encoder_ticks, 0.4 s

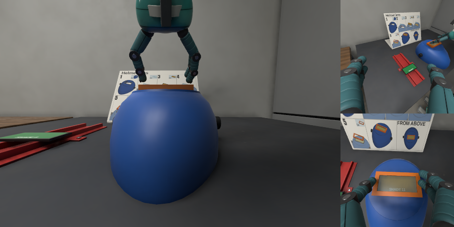R joints 143 52 -82 130 -101 98 22, 458 -52 153, 68 -11 -73, -11 -99 5, 92, tips 0 -55 145, 12 54 146, -12 54 147. L joints 17 77 65 109 -63 86 -105, 417 403 264, 65 -62 -45, -68 -73 2, 126, tips 0 75 145, 12 -74 147, -12 -74 147. Torso joints 380. Base. Head -10 5. Camera 185 -15 88, 98 -17 -9, -17 -99 0
3674,2637,1115,3527,899,3159,2302,92,0,-55,145,12,54,146,-12,54,147,2237,2922,2788,3286,1337,3023,854,126,0,75,145,12,-74,147,-12,-74,147,380,0,0,2048,1938,2107

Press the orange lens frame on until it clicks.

3697,2644,1139,3511,934,3172,2280,124,0,-72,146,12,72,147,-12,72,147,2237,2921,2788,3286,1337,3023,853,126,0,75,145,12,-74,147,-12,-74,147,380,0,0,2048,1939,2107
